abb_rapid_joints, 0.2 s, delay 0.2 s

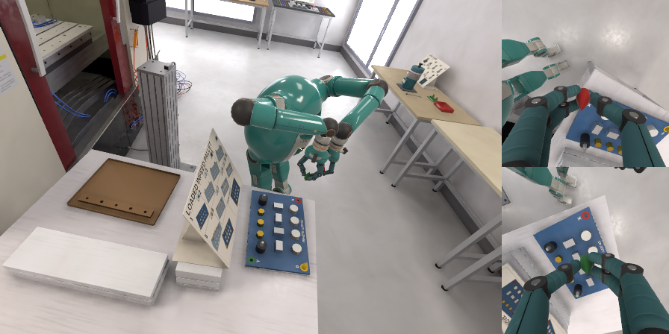R joints 129 98 -105 126 113 -86 29, 346 -316 267, -1 0 -100, 94 33 -1, 10, tips 0 -14 145, 12 12 146, -12 13 146. L joints 130 16 -98 89 -60 66 62, 341 -140 185, -1 -1 -100, 88 -47 -1, 10, tips 0 13 145, 12 -15 146, -12 -12 146. Torso joints 470. Base. Camera 644 -1105 969, -45 59 -67, 70 70 15
T_ROB_R: MoveAbsJ [129.0,98.4,-104.5,125.5,112.6,-85.9,28.7], vmax, fine, tool0;
T_ROB_R: g_MoveTo 9.8;
T_ROB_R: Set_thumb [0.0,-14.5,144.7];
T_ROB_R: Set_index [11.5,12.2,146.2];
T_ROB_R: Set_middle [-11.5,12.6,146.2];
T_ROB_L: MoveAbsJ [130.0,16.1,-97.6,89.5,-59.9,65.9,62.0], vmax, fine, tool0;
T_ROB_L: g_MoveTo 9.8;
T_ROB_L: Set_thumb [0.0,13.4,144.7];
T_ROB_L: Set_index [11.5,-14.9,146.1];
T_ROB_L: Set_middle [-11.5,-12.2,145.6];
Set_torso [470.3];
Set_base [0.0,0.0,0.0];

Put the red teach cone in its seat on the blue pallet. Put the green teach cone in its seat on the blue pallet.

T_ROB_R: MoveAbsJ [121.7,106.4,-106.8,118.7,106.5,-84.0,25.8], vmax, fine, tool0;
T_ROB_R: g_MoveTo 0.0;
T_ROB_R: Set_thumb [0.0,-2.6,139.7];
T_ROB_R: Set_index [11.5,2.1,142.2];
T_ROB_R: Set_middle [-11.5,4.3,143.0];
T_ROB_L: MoveAbsJ [127.2,0.0,-97.8,72.2,-60.5,67.2,60.3], vmax, fine, tool0;
T_ROB_L: g_MoveTo 0.0;
T_ROB_L: Set_thumb [0.0,3.3,140.7];
T_ROB_L: Set_index [11.5,-2.4,141.1];
T_ROB_L: Set_middle [-11.5,-8.5,144.4];
Set_base [-0.2,-0.1,0.0];
